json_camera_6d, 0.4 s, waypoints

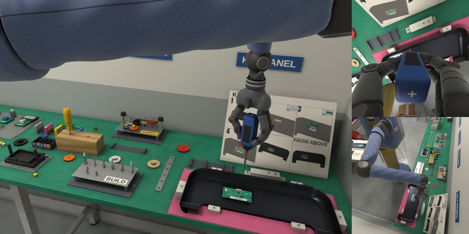R 248 67 915, 0 90 44, 78 27 -56, 36, tips 0 -28 176, 15 30 178, -15 30 177. Base. Camera 680, 2 -89 -45
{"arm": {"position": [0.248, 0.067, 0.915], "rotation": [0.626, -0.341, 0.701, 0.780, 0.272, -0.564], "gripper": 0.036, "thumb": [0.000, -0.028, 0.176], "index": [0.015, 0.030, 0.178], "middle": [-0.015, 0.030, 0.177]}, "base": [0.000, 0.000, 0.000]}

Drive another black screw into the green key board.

{"arm": {"position": [0.190, 0.105, 0.893], "rotation": [0.623, -0.335, 0.707, 0.782, 0.278, -0.557], "gripper": 0.021, "thumb": [0.000, -0.002, 0.166], "index": [0.015, 0.007, 0.170], "middle": [-0.015, 0.007, 0.170]}, "base": [0.000, 0.000, 0.000]}
